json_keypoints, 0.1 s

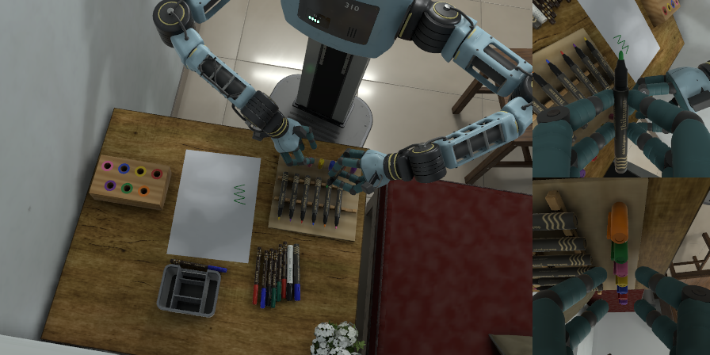R 404 73 81, -16 56 -81, -97 -26 0, 25, tips 18 -21 131, 19 21 131, -19 21 131, -19 -21 131. L 458 172 167, 17 -72 -67, -37 -68 64, 6, tips 19 11 130, 19 -12 130, -19 -11 130, -19 11 130. Base. Camera 957 171 1235, -36 -13 -93, -44 90 4
{"right": {"points": [422.4, 5.6, 178.2, 425.6, 79.0, 80.6, 381.9, 67.2, 80.8], "thumb": [18.5, -20.8, 131.2], "index": [18.6, 20.7, 131.0], "middle": [-18.6, 20.6, 130.9], "ring": [-18.6, -21.0, 130.9]}, "left": {"points": [437.0, 258.5, 247.3, 452.6, 162.9, 175.3, 462.4, 180.8, 158.5], "thumb": [18.6, 10.9, 129.6], "index": [18.6, -11.7, 130.2], "middle": [-18.6, -11.4, 130.3], "ring": [-18.6, 11.2, 130.2]}, "base": [0.0, 0.0, 0.000]}

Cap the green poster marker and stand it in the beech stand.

{"right": {"points": [422.8, 5.6, 158.1, 426.7, 79.9, 61.2, 382.8, 68.1, 61.1], "thumb": [18.6, -21.4, 131.8], "index": [18.6, 21.0, 131.0], "middle": [-18.6, 21.1, 130.8], "ring": [-18.6, -21.2, 131.0]}, "left": {"points": [437.1, 258.5, 247.3, 453.9, 165.1, 173.2, 461.3, 178.6, 160.5], "thumb": [18.7, -24.3, 104.4], "index": [18.6, 37.8, 73.6], "middle": [-18.6, 37.6, 73.3], "ring": [-18.6, -37.8, 75.2]}}
